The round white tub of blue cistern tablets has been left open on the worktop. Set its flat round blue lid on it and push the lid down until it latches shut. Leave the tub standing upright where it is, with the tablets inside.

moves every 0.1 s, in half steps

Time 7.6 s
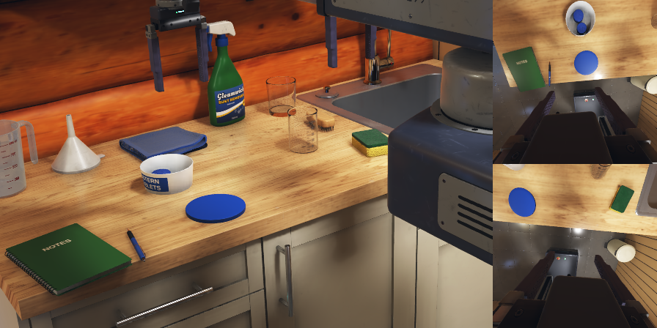C522 R544602616500600500585500553080e558540595 L464602595500600500585500552080e477540573

R502498499500500500472 L502498499500500500472
R486498498502500503500 L501498502503500500500
R466498498505500506500 L501498504508502501500
R438496496508500511500 L500496507516502501500
R416494497510498517500 L500494510520502500500
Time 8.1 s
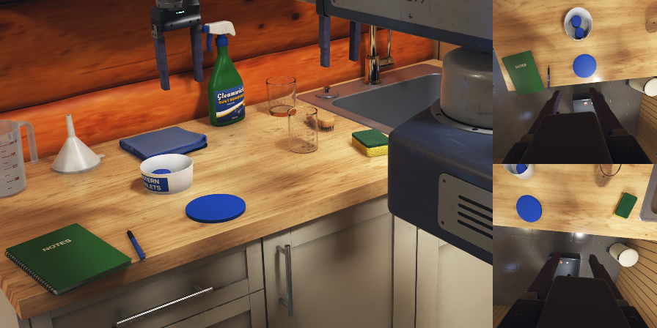C522 R536602616495600503585502553054e555540594 L464602596500600506586497551053e477540571

R398492495514498522500 L499492513524504502500
R390490496515498524500 L501490514527504503500
R388486495515500524500 L502486516528504502500
R386484496515498524500 L500484517528504502500
R386480496515498524500 L500480517527504503500
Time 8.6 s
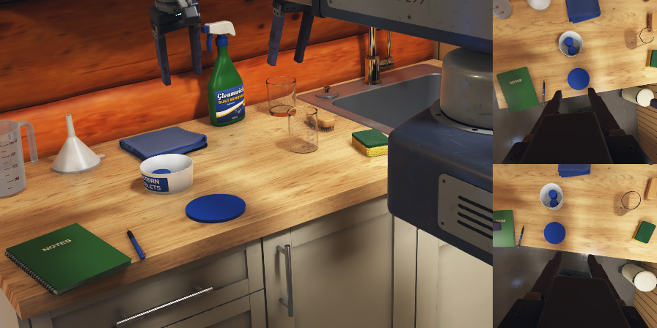C522 R509600615476596515583512555052e542540588 L464600600499596528588487547052e478540563

R386478496515498524500 L499478516527504503500
R393476496515500524500 L501476514527504503500
R402476495514500522500 L501476514526504501500
R419478494510498517500 L503478510520504500500
R440482496507498512500 L500482507514502502500
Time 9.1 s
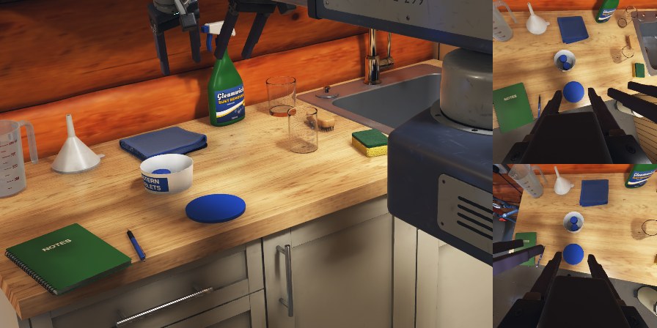C522 R485595615461589524580520557052e529540582 L464595604499588547589480540052e479540555

R464488499506500508500 L501488504508502501500
R483490500504500505500 L502492503
R494494499 L503494500502500499500
hold
hold
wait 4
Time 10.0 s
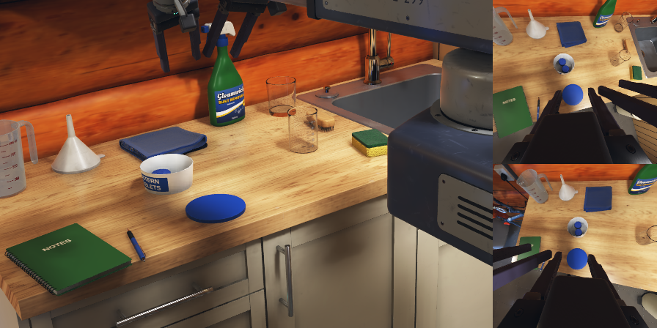C522 R481594615458587526579521558052e526540581 L463594604499587549589479540052e479540553

hold
R503496498
hold
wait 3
R502502499 L502502499
R502510499e500512500 L502510499e500512500
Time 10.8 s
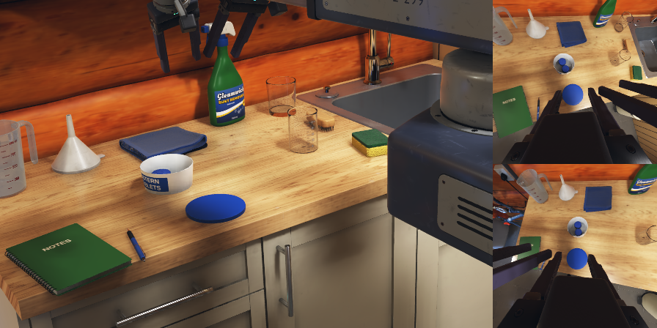C522 R482595614458587526579521558052e526540581 L464595604499587549589479540052e479540553

R502520499e500522500 L502520499e502522499
R502530499e500532500 L502530499e502532499
R502538499e500540500 L502538499e502540499
R502548499e497546502 L502548499e501546502
R500554500e495548504 L502554499e501548504
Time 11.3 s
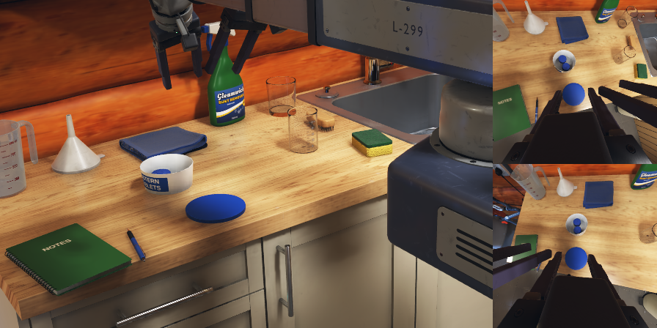C522 R482604614458587526579521558052e526548581 L464604604499587549589479540052e479548553

R500560500e494550505 L502560499e500550507
R502558499e495550504 L502558499e499550506
R502558499e498550501 L502558499e500550503
R502554499e500550500 L502554499e500550500
R502554499e500550500 L502554499e500550500
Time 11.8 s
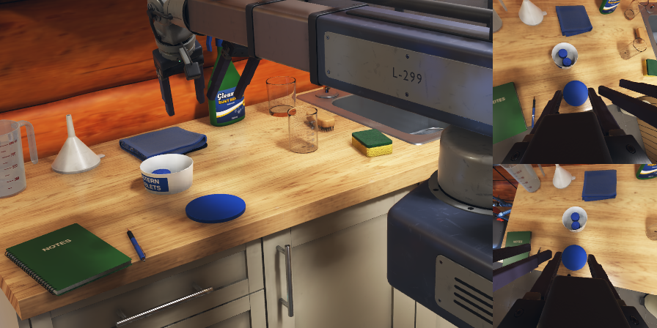C522 R481617615459588525579520558052e525560582 L464617604499588547589480540052e479560554

R502554499e502550499 L500554500e500550500
R502558499e498550501 L502558499e500550503
R502558499e498550501 L502558499e500550503
R502558499e498550501 L502556499e501550502
R502554499e502550499 L502552499506500501500e500550497
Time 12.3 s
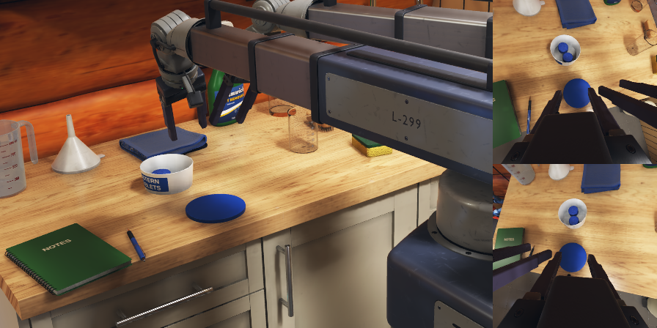C522 R481629615460588525579520557052e525573582 L464629604499588547589480540052e479573554

R502554499e502550499 L502554499e500550497
R502554499e502550499 L502554499e500550500
R502556499e498550501 L500558500e498550504
R502556499e498550501 L502558499e500550503
R502556499e500550500 L502556499e500550500
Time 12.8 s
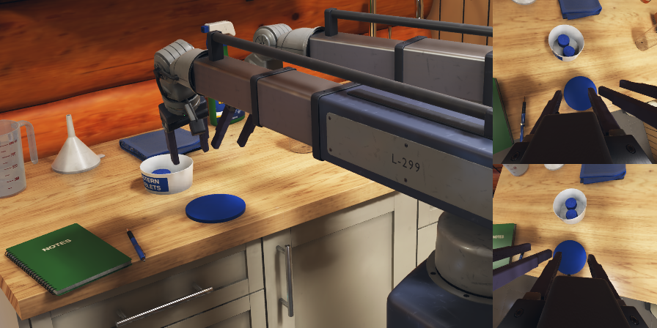C522 R481642615459588525579520558052e525585582 L464642604499588547589480540052e479585554

R502556499e498550501 L502556499e500550500
R502556499e498550501 L502556499e498550501
R502556499e500550500 L502556499e498550501
R500556500e498550501 L502556499e500550500
R500554500e500550500 L502554499e500550500
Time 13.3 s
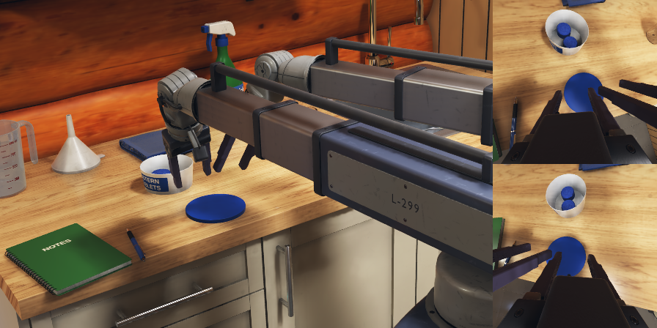C522 R481654615459588525579520558052e525598582 L464654604499588548589480540052e479598554

R502556499e500550500 L500556500e498550501
R502552499e502550499 L500554500e500550500
R502548499e505550496 L502548499e499550496
R502538499e508546497 L502538499e501546492
R502526499e506532498 L500526497e501532494
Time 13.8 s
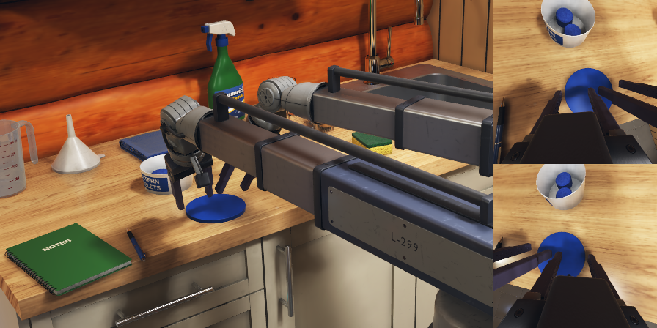C522 R481666614458587526579521558052e526610581 L464666604499587549589479540052e479610553

R502514499e502518499 L502514499e499518498
L502504499
R502498499
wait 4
R502498499 L502500499
R502500499 L502502499
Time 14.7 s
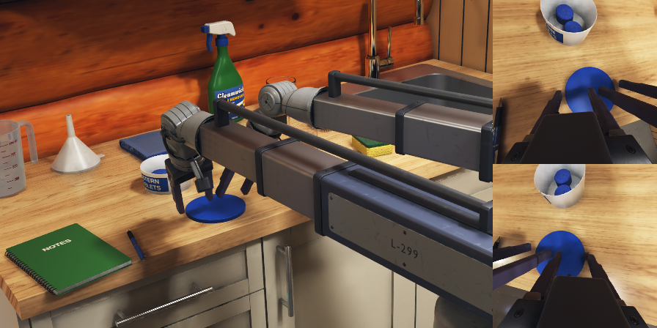C522 R482667614458587526579521558052e526612581 L464667604499587549589479540052e479612553

R502504499 L502504499
R501506502 L502506499
R501506502 L502506499
R502506499 L502508499
R502508499 L500508500
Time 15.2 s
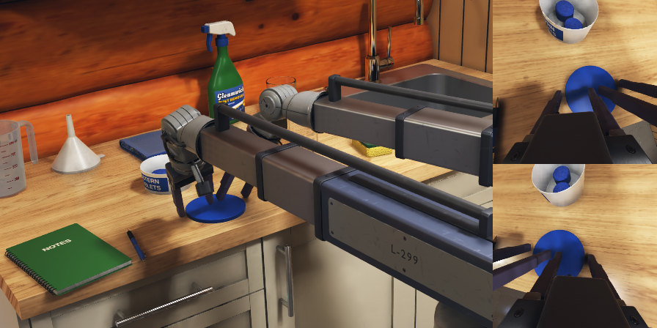C522 R482669615458587526579521558052e526614581 L464669604499587549589479540052e479614553

R502508499 L500508500
R500506500 L500508500
R502498499 L502498499
hold
hold
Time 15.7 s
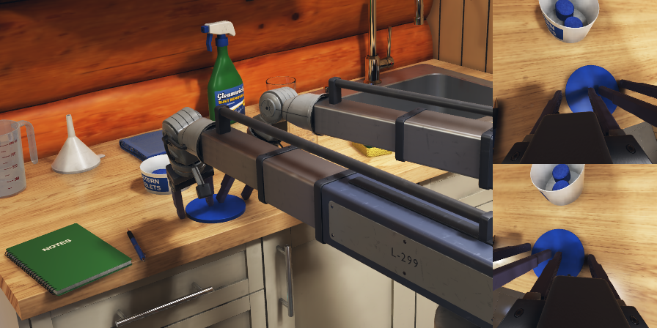C522 R482670615458587526579521558052e526615581 L464670604498587549590480540052e479615553

hold
hold
R500498500500500500479 L502498499499500498479
hold
hold
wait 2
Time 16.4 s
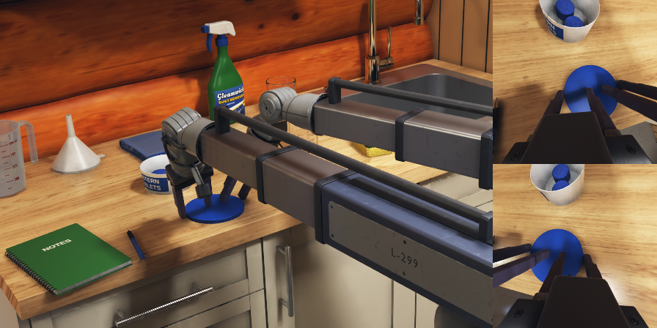C522 R482670615459587526579520558033e526615581 L463670604498587549590480540042e479615553

L504496502502500499500
hold
hold
hold
R495490494 L510490503
R495476494e499480498 L510478503e501480502
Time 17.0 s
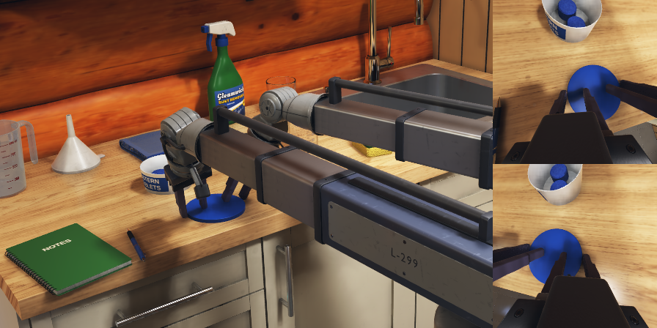C522 R482670615459587526579520558033e527615581 L463670604497587549589480540033e479615553

R494458495e499464498 L510458503e503464500
R494442495e502452499 L508442504e502452499
R494434495e505448496 L508434504e502448496
R495434494e506450495 L508434504e501450494
R494438495e502450499 L510438503e502450499
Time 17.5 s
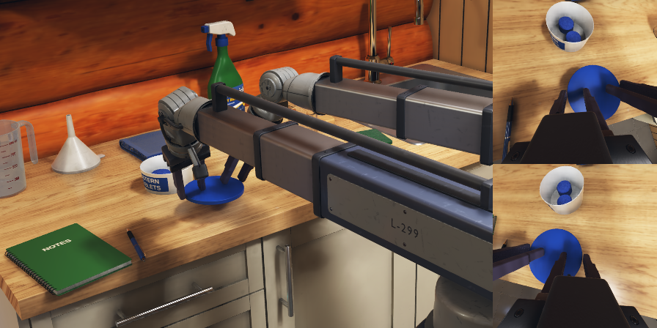C522 R482659615458587527579520558033e527604581 L463659604497586550589480540033e479604552

R494450495e494450502 L510450503e500450507
R494468495e492468503 L510468503e501468509
hold
hold
L508498504
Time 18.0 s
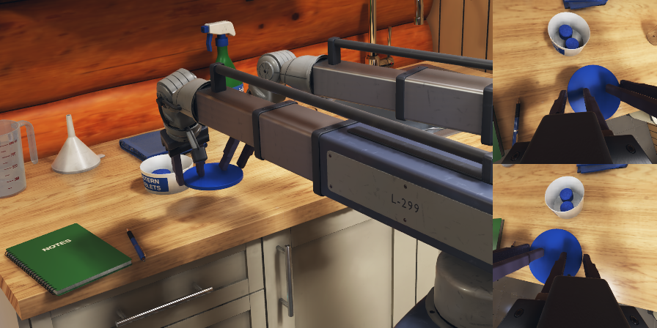C522 R482653615459587527579520558033e526598581 L463653604497587549589480540033e479598553

hold
R492496499 L506496508
R482496513 L495496521
R468496531 L481496539
R452496550 L468496558
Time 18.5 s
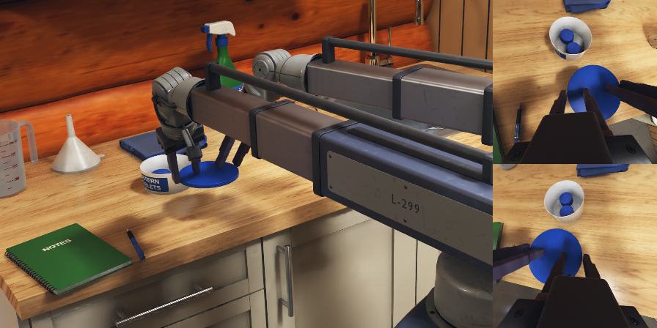C522 R479653619459587526579520558033e524598584 L459653608497587549589480540033e477598556

R443496561 L457496571
R437496570 L451496578
R434496573 L448496582
R434496575 L447496583
R434494573 L448496582
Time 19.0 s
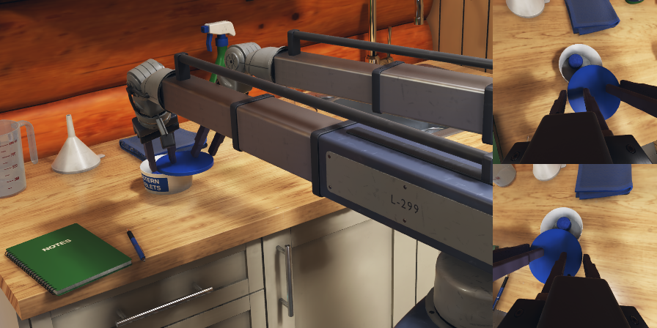C522 R465653637459587526579520558032e511598601 L446653626498587549589480540033e463598573

R438494568 L452496577
R446494559 L459494567
R457494543 L472494553
R470494527 L484494536
R481494511 L495494521
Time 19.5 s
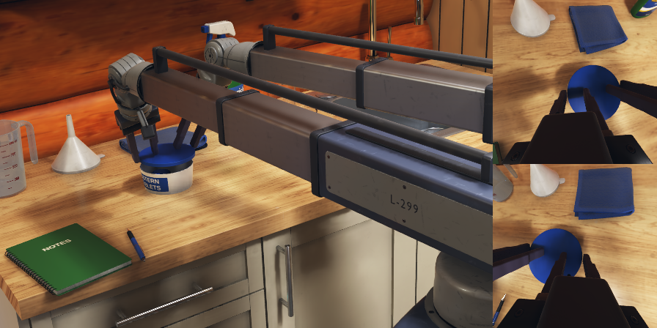C522 R456653650459587526579520558032e500598615 L436653638498587549589480540033e453598587

R488494504 L504494512
R492494499 L508494507
hold
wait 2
L508496504
hold
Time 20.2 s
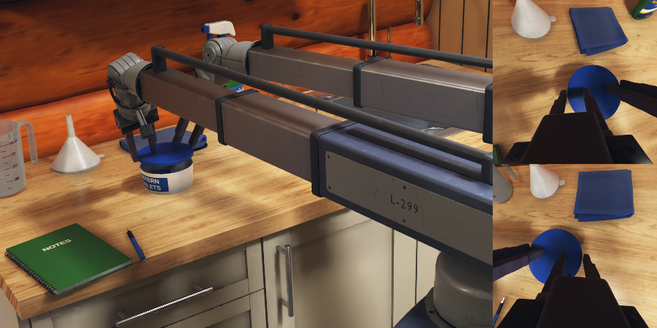C522 R455653651459587526579520558032e499598616 L436653639497587549589480540033e452598588

hold
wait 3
R494496495
R494498495 L510498503
R495500494 L510500503
R495502494 L510502503
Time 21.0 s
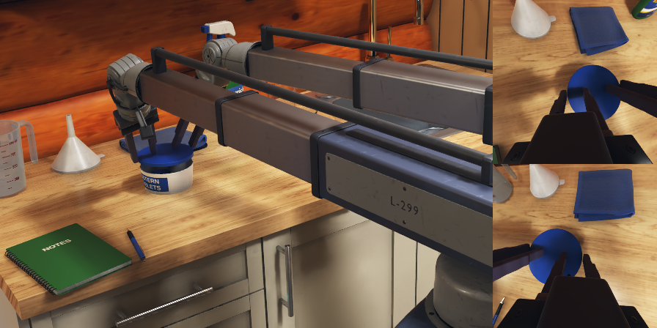C522 R455654651459587526579520558032e499598616 L436653639498587549589480540033e452598588

R495502494 L510502503
R494502495 L510504503
R494504495 L510504503
R494504495 L510506503
R495506494 L510506503
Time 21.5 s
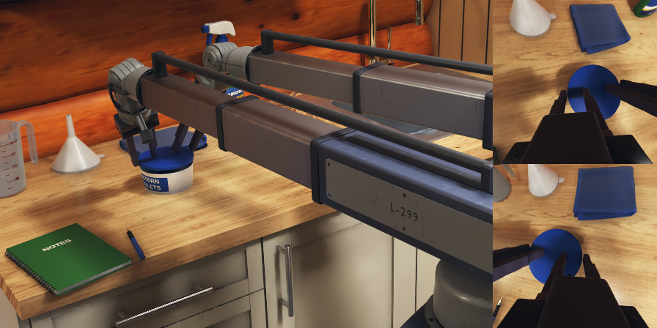C522 R455656651459587526579520558032e499600616 L436656639497587549589480540033e452600588

R495506494 L508506504
R495506494 L508506504
R495506494 L508506504
R495506494 L510506503
R494506495 L510506503
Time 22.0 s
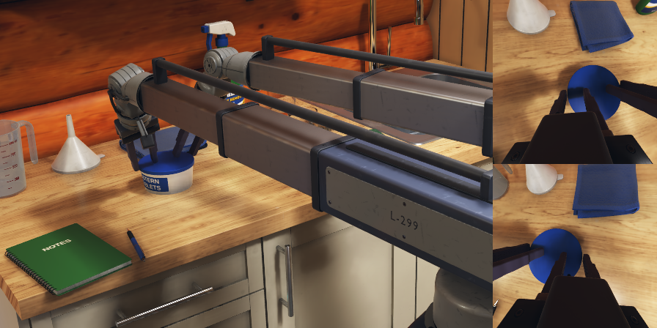C522 R455658650459587526579520558032e499603616 L435658639498587549589480540033e452603588

R495506496 L510506503
R495506496 L510506503
R495506494 L510506503
R494508495 L510508503
R494510495 L509510506
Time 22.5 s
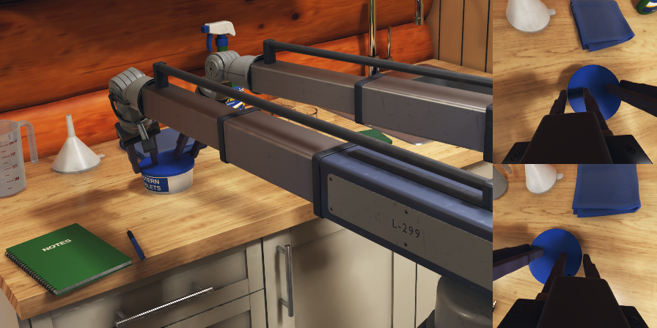C522 R456660650458587527579521558032e499605616 L436659639497586550589479540033e452605588

R494510495 L509510506
R500502503499500498500 L500502503500500500500
hold
hold
hold
hold
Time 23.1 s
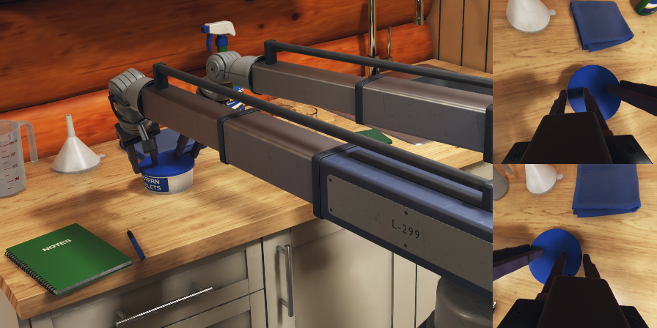C522 R456660650457586527579521557032e500606616 L436659639498586551589479540033e452606587

R500496503506500501508 L497496502502500503508
R502490503510500503530 L496490501508500507530
R506486505511500505500 L490486497510500507500
R513484508511500505540 L487484492509500506540
R519484509508500504540 L485486489506500505540
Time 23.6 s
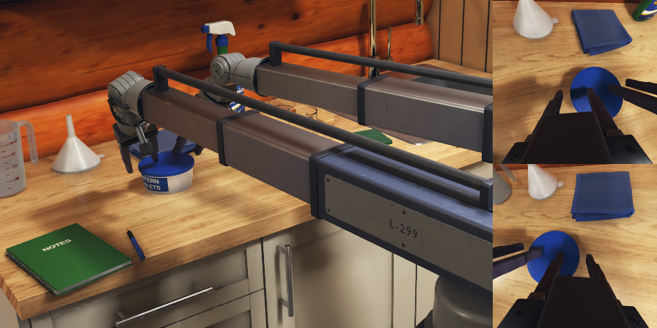C522 R457658652455583533578520559050e503606613 L434658639495583556590480539053e452606584

R521490509507500502535 L483490487505500504532
R515494507 L489492491
R507496502
hold
hold
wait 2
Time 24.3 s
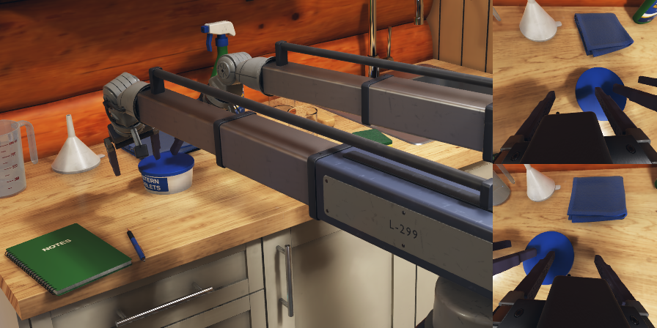C522 R459657653454582534578519559080e505606613 L431657637493582557590480538080e451606581

R502492499 L502492499
R502480499e501484502 L502480499e500484500
R503462498e503466500 L502462499e502466499
R503446498e504454499 L502444496e502454496
R503434498e508448497 L502434496e501448492
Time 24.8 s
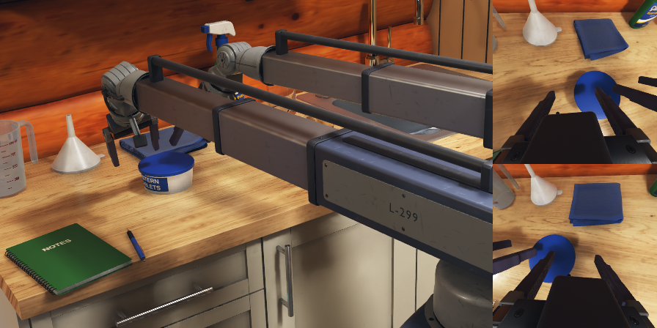C522 R459650653454582534578519559080e506600613 L431650637493582558590480538080e451600581

R502432499e508450497 L502432499e501450492
R502436499e506450498 L502436499e502450496
R500440500e501450502 L502440499e502450499
R502450499e496450505 L502448499e501450504
R500466497e494464505 L502464499e499464508
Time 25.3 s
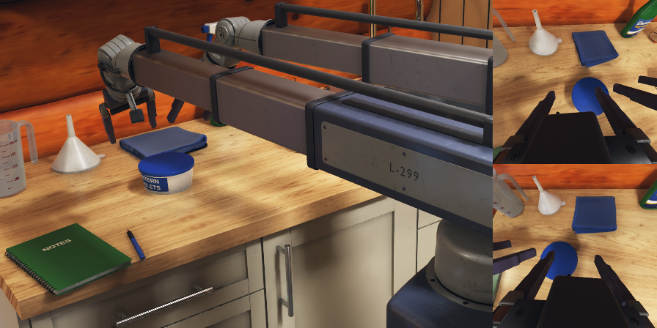C522 R459638653454582534578519559080e506588613 L431638637493581558590480538080e451588581

hold
hold
R502498499
hold
hold
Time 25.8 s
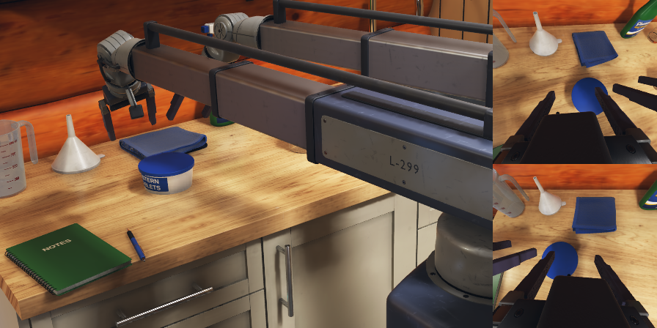C522 R459637653454582534578519559080e505586613 L431637637493582557590480538080e451586581

L502496499
hold
hold
hold
hold
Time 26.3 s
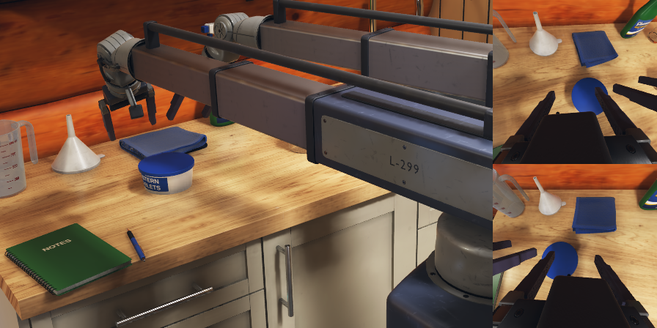C522 R459637653454582534578519559080e505586613 L431637637494582557590480538080e451586581

done
